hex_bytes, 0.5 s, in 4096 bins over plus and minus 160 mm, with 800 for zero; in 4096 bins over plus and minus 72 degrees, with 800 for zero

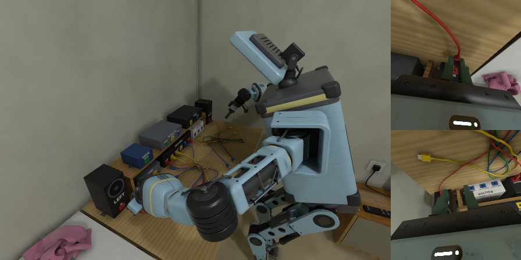R 236 565 1235, -45 86 23, -46 0 -89, 35. L -260 661 505, -43 87 23, -47 0 -89, 12. Base. Camera 706, -1 48 88, 100 1 0

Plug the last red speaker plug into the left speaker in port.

800800800800800800AEF78F8238AE800800800FFF800800800
